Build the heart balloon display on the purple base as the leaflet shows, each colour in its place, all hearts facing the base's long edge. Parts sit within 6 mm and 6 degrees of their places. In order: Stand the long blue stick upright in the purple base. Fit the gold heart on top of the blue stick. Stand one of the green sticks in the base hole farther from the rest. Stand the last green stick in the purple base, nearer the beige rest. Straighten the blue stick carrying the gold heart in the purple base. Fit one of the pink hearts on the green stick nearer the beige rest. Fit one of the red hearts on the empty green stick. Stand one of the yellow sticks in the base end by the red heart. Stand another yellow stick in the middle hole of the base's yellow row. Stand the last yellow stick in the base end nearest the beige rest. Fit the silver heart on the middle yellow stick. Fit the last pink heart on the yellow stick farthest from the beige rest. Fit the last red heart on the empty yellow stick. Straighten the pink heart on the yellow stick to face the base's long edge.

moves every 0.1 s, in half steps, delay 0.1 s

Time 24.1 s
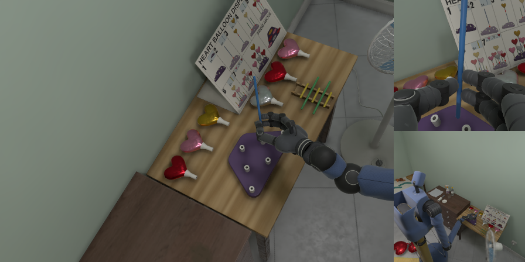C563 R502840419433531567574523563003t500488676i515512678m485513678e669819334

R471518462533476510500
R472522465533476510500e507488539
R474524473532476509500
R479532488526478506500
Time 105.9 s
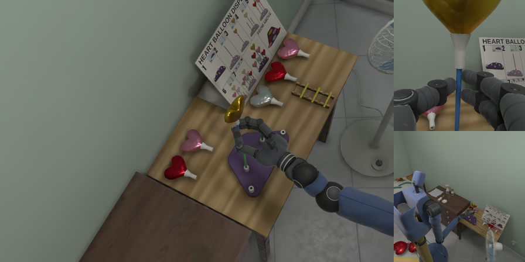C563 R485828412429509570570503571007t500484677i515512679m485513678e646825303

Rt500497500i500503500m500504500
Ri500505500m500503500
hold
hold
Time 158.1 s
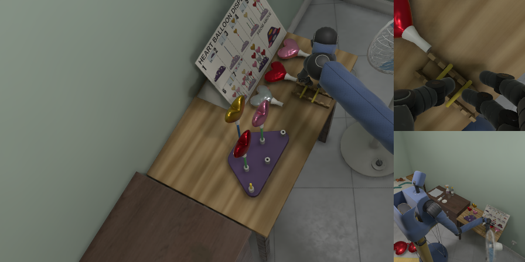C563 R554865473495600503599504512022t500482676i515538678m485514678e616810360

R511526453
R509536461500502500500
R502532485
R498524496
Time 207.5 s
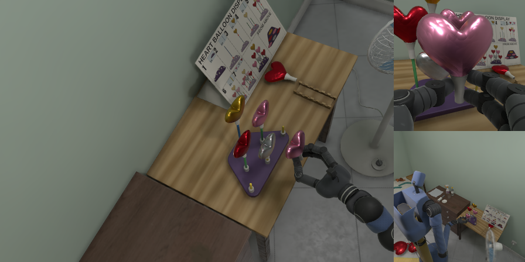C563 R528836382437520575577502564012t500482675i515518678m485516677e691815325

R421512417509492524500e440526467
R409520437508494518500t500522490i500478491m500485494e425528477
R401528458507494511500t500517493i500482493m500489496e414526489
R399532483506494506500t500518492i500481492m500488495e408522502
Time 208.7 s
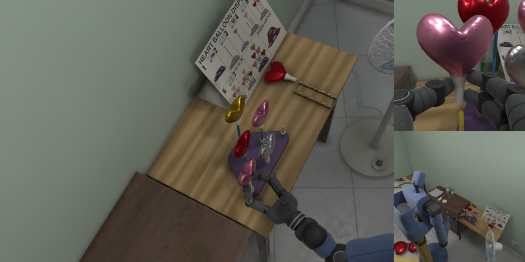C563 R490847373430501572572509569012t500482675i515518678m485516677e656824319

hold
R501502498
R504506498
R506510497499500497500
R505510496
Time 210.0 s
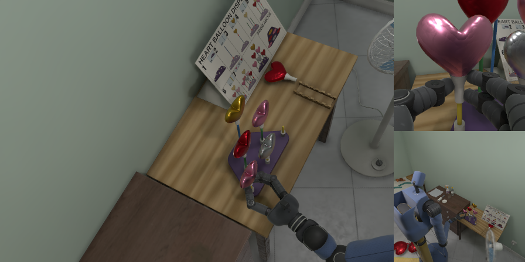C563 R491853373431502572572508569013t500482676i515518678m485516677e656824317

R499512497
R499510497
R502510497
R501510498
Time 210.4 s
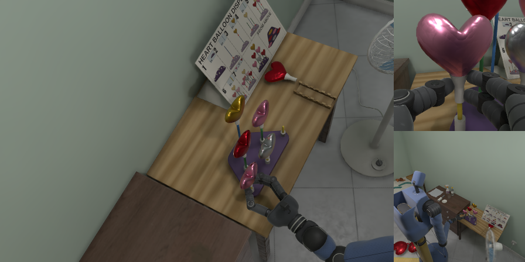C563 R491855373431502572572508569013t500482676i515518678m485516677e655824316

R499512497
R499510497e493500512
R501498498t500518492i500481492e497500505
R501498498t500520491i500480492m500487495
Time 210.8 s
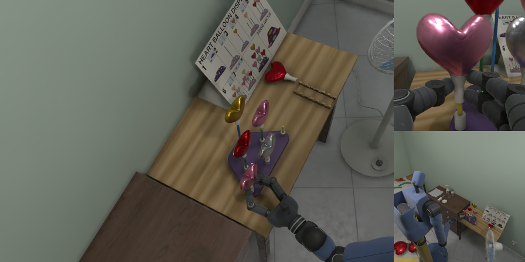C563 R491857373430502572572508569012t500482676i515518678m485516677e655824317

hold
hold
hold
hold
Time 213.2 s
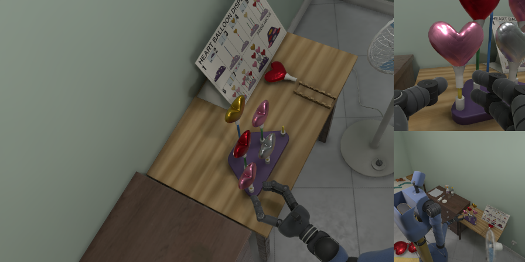C563 R499857364430502572572508569034t500471677i515528678m485528678e663824312

hold
R516498496494500490500t500502500i500498500m500499500
R536494498488500477500t500504499m500498500
R551490523483500469500t500510497i500493498m500493498
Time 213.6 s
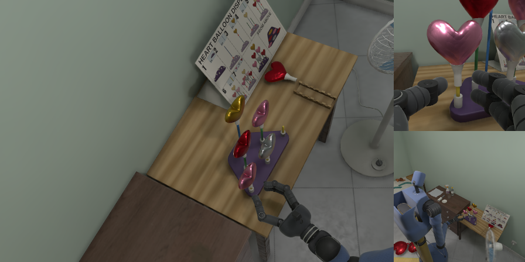C563 R502857364431511572572506569032t500473677i515526678m485527678e667823312

R560490556483502467500t500503499i500498499m500498499e556482554
R561488578484502465500t500508498i500493499m500494499e550478569
R562488588485502463500t500496501i500502501m500501501e545478570
R561486589485504466500i500502501e536478570
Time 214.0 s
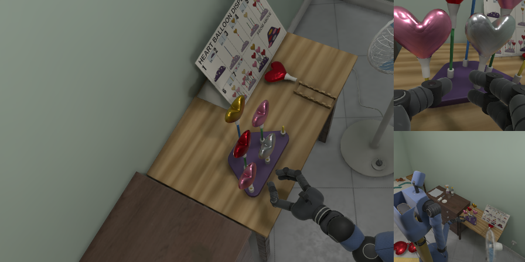C563 R515855379438535570573496568020t500479675i515521677m485522677e678819323

R560484591485504466500e526478571
R557482593487504467500e518478573
R555482597489506468500e509478575
R552482598489506468500e504478576
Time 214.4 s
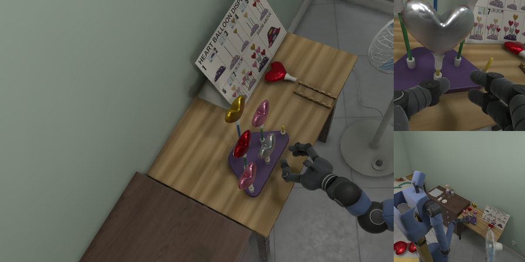C563 R527853399450555567573485567027t500474676i515524678m485524678e682815336

R548482600488506470500e499476576
R542484603486506469500e492480569
R534488604485506470500e481488549
R523490606484504472500
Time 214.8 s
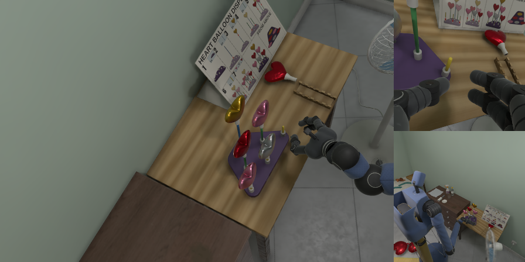C563 R536851421466570563571475566028t500474676i515524678m485524678e681810351

R517494610482504471500
R508496609479502472500
R499502608477502472500
R491508606476502474500
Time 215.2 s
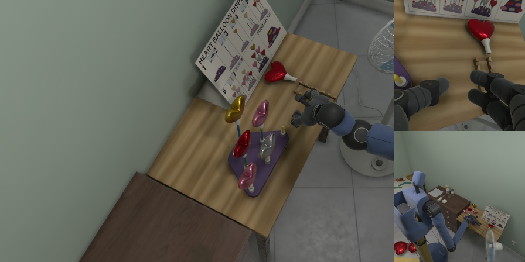C563 R539851444483583552566471569028t500474676i515524678m485524678e664815348

R483508608476502477500
R477510610475502479500
R472510607475502479500
R470512598478500478500
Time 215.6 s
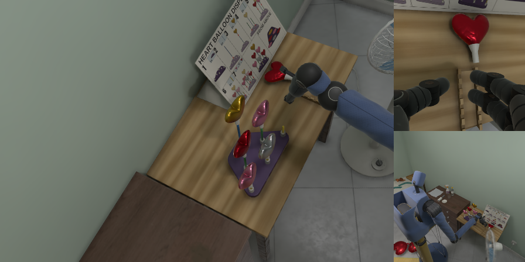C563 R535855467498593536563473573028t500474676i515524678m485524678e633814356

R472516590480500479500
R485526570483502481500
R494536543488502486500
R502528517493500491500
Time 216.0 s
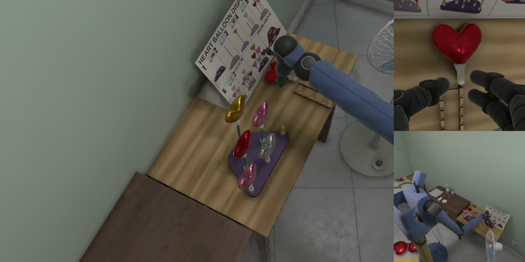C563 R531861482511597523560475576028t500474676i515524678m485524678e616804371

R502510504
hold
hold
hold
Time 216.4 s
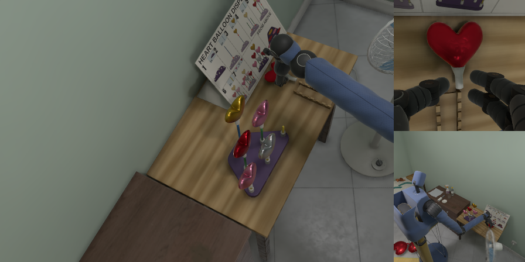C563 R531863483512597523559475577028t500474676i515524678m485524678e615803372

R502522504
R505542507501498498500
R507550509
R507540509
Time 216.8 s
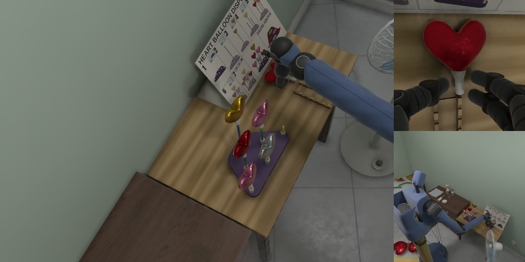C563 R532870485513597523558474577028t500474676i515524678m485524678e614802373

R507524504
R504510500
R501502498
Rt500500501
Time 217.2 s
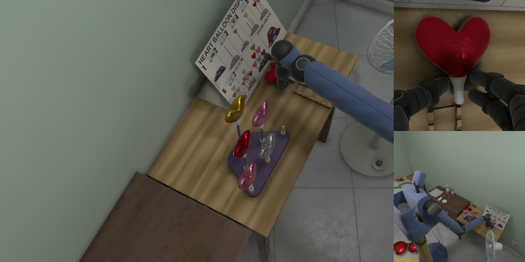C563 R532874486513597523558474577027t500475676i515524678m485524678e614802373

R501500498t500499501
hold
Rt500503501i500496500m500497500
Rt500504500i500495500m500496500
Rt500504500m500496500
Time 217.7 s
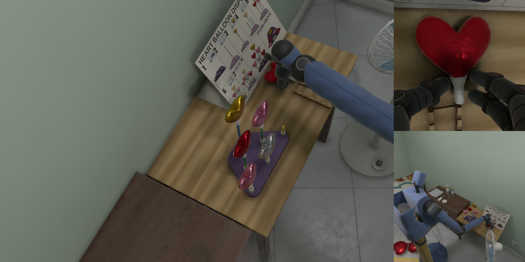C563 R532874486513597523558474577022t500477676i515522678m485522678e613802373

Rt500505500i500495500m500496500
Ri500495500m500496500
Rt500499500i500499500m500496500
Rt500505498i500496498m500497499
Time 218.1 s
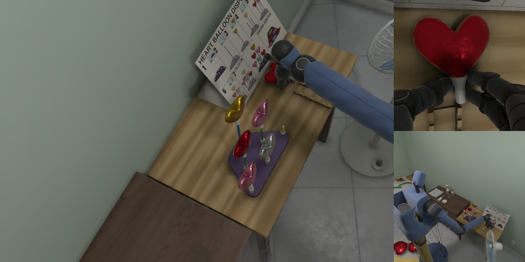C563 R532874486513597523558474577017t500480677i515519679m485519678e614802373

Rt500515494i500488495m500489496
Rt500525488i500480491m500483492
Rt500527487i500478491m500481492
Ri500477491m500481492
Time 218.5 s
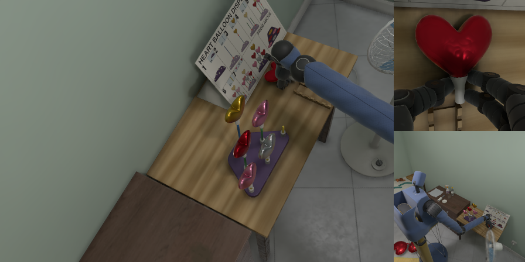C563 R532874486513597523558474577013t500482675i515519678m485517677e614802373

hold
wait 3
R501494498
hold
hold
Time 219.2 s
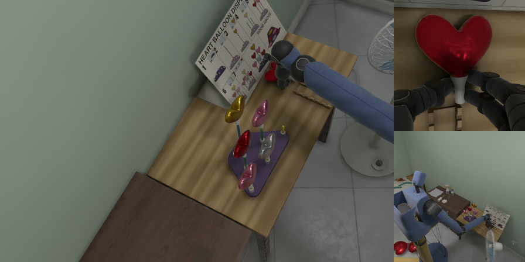C563 R532874486513596523558474577013t500482675i515519678m485517677e614802373

R502498497
hold
R502492497
R497466489503500506500
R494438478508502514500
R492436454516504521500
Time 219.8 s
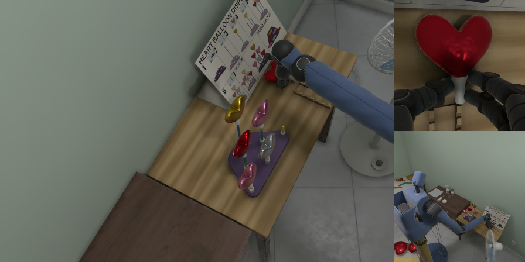C563 R532870485510597524559475577013t500482675i515519678m485517677e617805369

R491446432522504527500
R492460407525506529500
R492464395525508529500e580544419
R493470394525508529500
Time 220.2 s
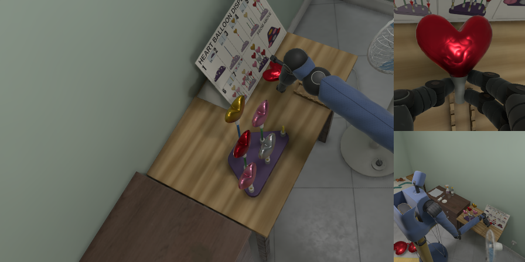C563 R530859470493592538567476571013t500482675i515519678m485517677e632815352

R495472402527504530500
R495478409526502531500
R498480416526500531500
R501480424526498531500
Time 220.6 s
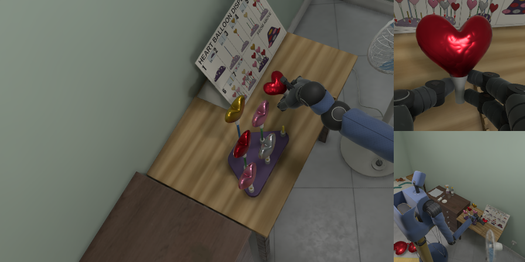C563 R528853451476581554574479564013t500482675i515519678m485517677e653819340

R503482432525496533500e566512423
R504486442525494533500e563508421
R506490450525492533500e561504427
R505492456525492533500e558500437
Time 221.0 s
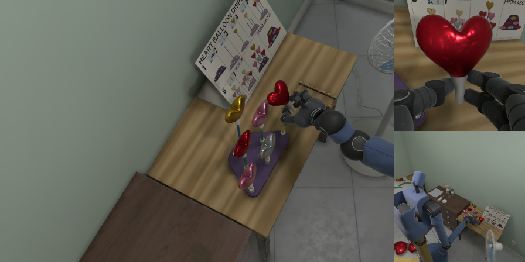C563 R529849438458563565576485564013t500482675i515519678m485517677e668821325

R505494456524492535500e555496446
R502492457523492536500e551494453
R500492456523494536500i500476490e543492458
R497492454520494537500e531494463
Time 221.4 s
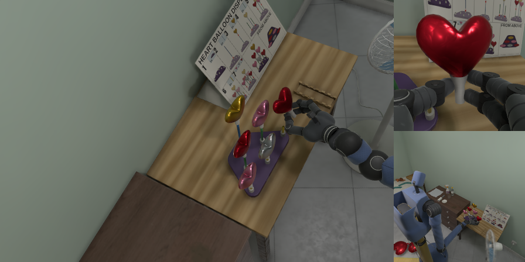C563 R529847431442541570575493566013t500482675i515519678m485517677e679820313

R494494455519494539500e520496465
R489498459517496538500e506502471
R484500468515496537500
R472506488515498530500
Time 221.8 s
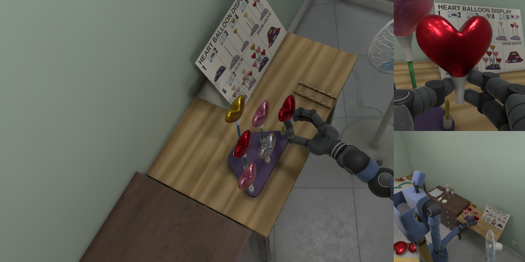C563 R527845422433516572573505568013t500482675i515518678m485516677e681820305

R465512508512500523500
R473510510508500514500
hold
hold
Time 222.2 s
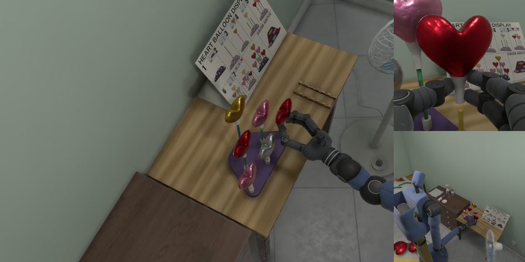C563 R522847424431502572572510569013t500482675i515518678m485516677e675822305

hold
hold
hold
R498500499
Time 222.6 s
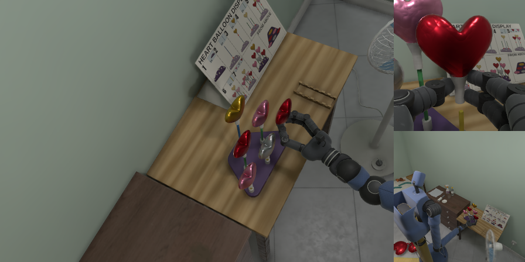C563 R522846423431501572572510569013t500482675i515518678m485516677e675821305

R498502499
R499500497
hold
hold
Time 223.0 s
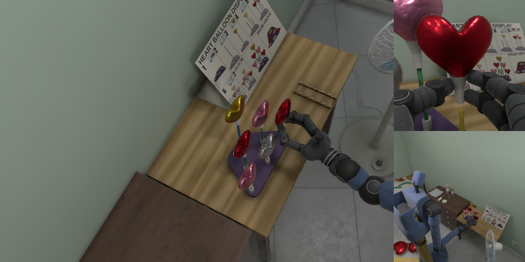C563 R522847423431502572572510569013t500482675i515518678m485516677e675822305

hold
R501502498500498500500
R504506498501496498500
R505508499501494498500
R505510499500494500500
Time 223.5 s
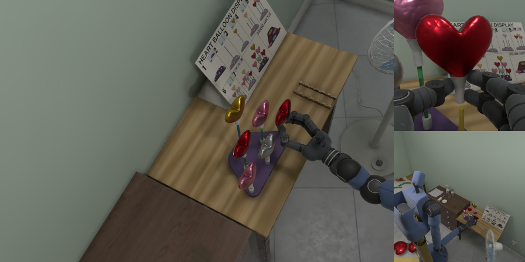C563 R522848423429502571570510570013t500482675i515518678m485516677e676821307

R504510498500496500500
R500510496
R499510497
R499510497
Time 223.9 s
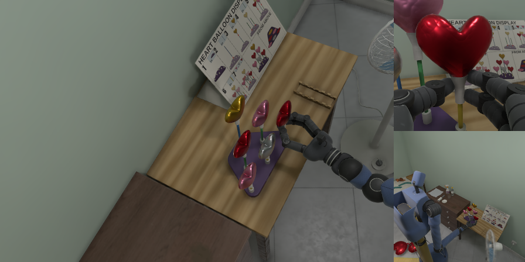C563 R522851423428502569569510572013t500482675i515518678m485516677e677821308

R501510498
R501510498
R501510498
R502510497
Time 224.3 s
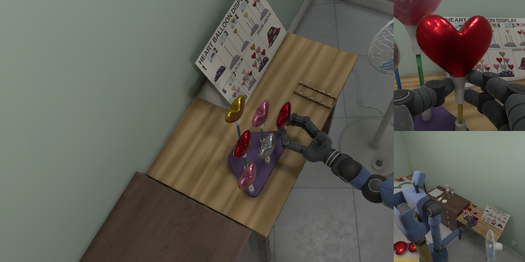C563 R522853424428502569569510572013t500482675i515518678m485516677e676821308

R502510497
R499512497
R499510497
R499510497
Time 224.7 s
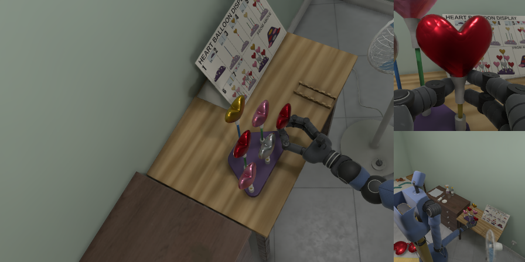C563 R522856423428502569569510572013t500482675i515518678m485516677e675821308

R502508497
R501506498
hold
R501498498
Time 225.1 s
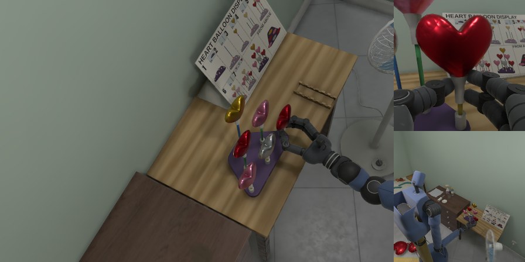C563 R522857424428502569569510572013t500482675i515518678m485516677e675821308

hold
hold
hold
R500498496t500525488i500476489m500482493
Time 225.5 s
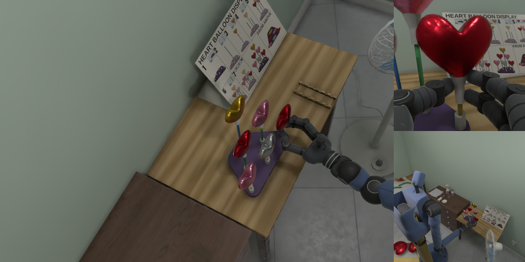C563 R522857424428502569569510572013t500482675i515518678m485516677e675821307

hold
Rt500514494i500486494m500490496
R501498498t500501500i500499500m500499500
Rt500499500i500501500m500501500
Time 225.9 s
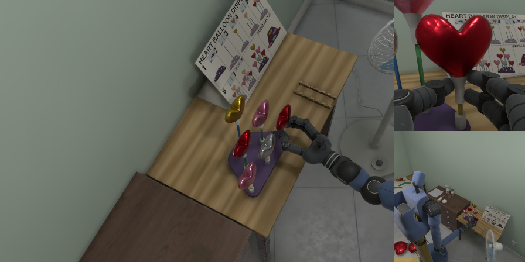C563 R522857423428502569569510572014t500481676i515519678m485517677e675821307

Rt500498500i500502500m500503500
Rt500497500i500503500m500504500
Rt500493500i500507500m500508500
Rt500492500i500507500
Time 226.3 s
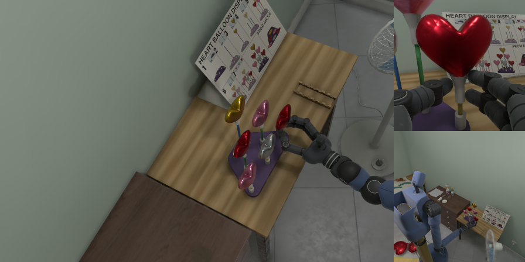C563 R523857423428502569569510572022t500477676i515523678m485521677e675821307

Ri500505500m500506500
hold
Rm500502501
R503498495
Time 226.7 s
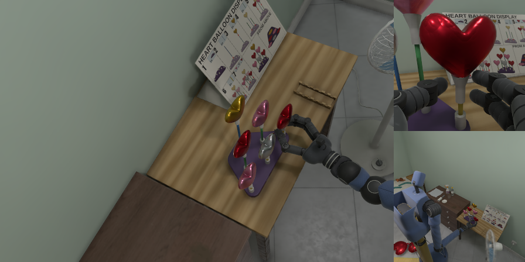C563 R523857423428502569569510572034t500471676i515527678m485527678e675821307

R508498491t500500501
R516498481
R524498475
R530496469
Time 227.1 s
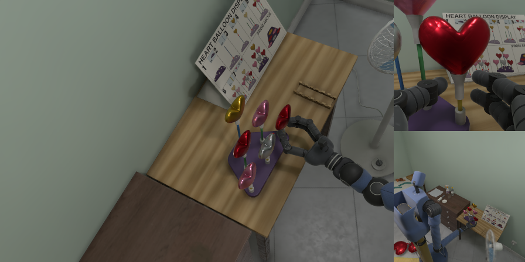C563 R525857421428502569569510572034t500471677i515527678m485528678e678821305

R533496468
R528498472
R514498485
hold
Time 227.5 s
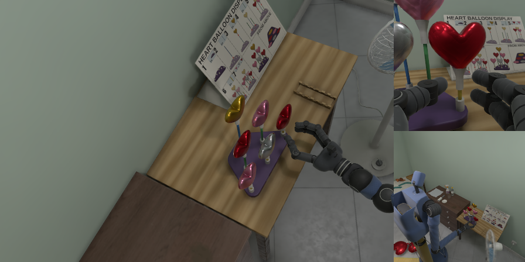C563 R531856416428502569569510572034t500471677i515527678m485528678e683819301

hold
R499500497
R511500490500498496500
R529502478498494487500
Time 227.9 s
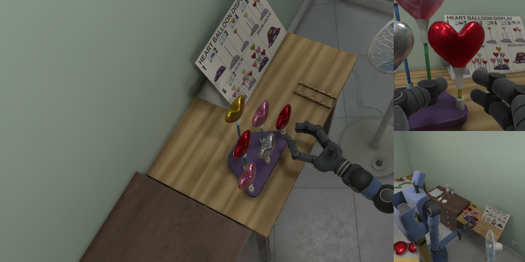C563 R531857415428503569569509572034t500471677i515527678m485528678e684819301

R541504473496490479500e564478526
R537504476496488472500e568474542
R524500479491488467500
R511494477487488467500
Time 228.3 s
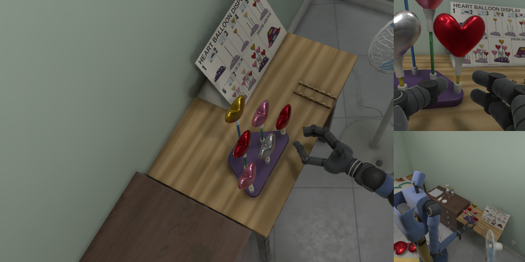C563 R538858411425519563564499577034t500471677i515528678m485528678e698814305

R499484469484490468500
R490476462481494468500
R477466456477498468500
R468460456476500470500
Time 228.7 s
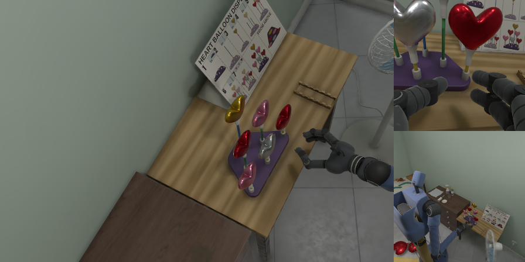C563 R537854403429544556560496580034t500471677i515528678m485528678e700813309

R460454453476502470500e445520530
R454450452475504471500e424528530
R446448445474508473500e403532527
R438448440475510476500e387534531
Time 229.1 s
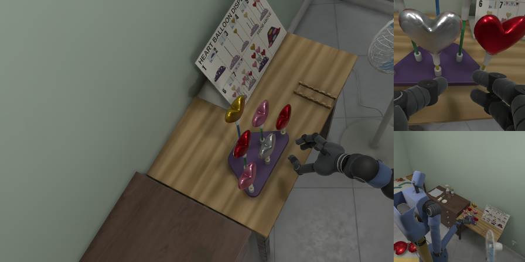C563 R528846394442566548562497579034t500471677i515528678m485528678e687818313

R433452433481510482500e397522560
R434468434490508494500e426508587
R441482435497508501500e439498587
R448498439506510510500
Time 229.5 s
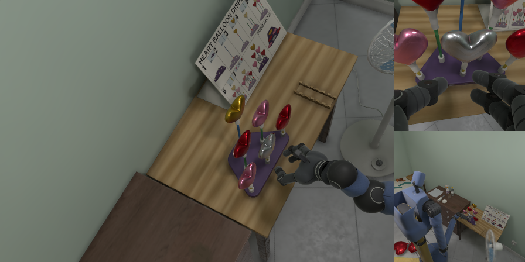C563 R516840381449573545566500575034t500471677i515528678m485528678e672819330

R452512439517510519500
R462524443524510526500e490512462
R471528451528508528500
R478530462528506528500
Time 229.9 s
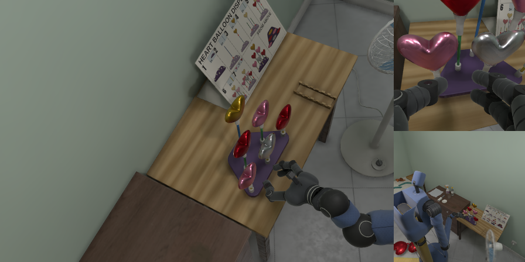C563 R508843370442557557571501571034t500471677i515528678m485528678e667821325

R481532468527506530500
R485534470527504530500
R484536472527504530500
R485536475529504529500e488504488
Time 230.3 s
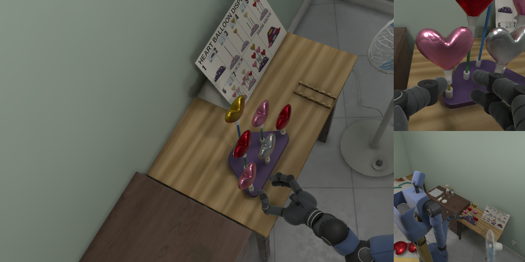C563 R504849365435534568573503568034t500471677i515528678m485528678e669822317

R485536475529504529500e475506488
R480530486524504523500
R472524504518502517500
R475512511510502511500
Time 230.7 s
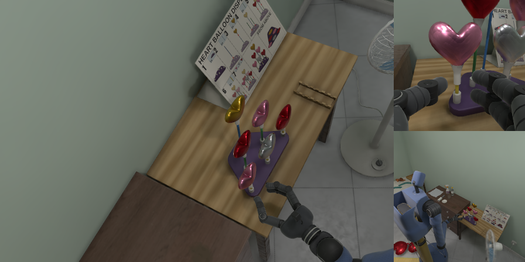C563 R499855363433511573574504567034t500471677i515528678m485528678e662823314

R489506507
hold
hold
hold
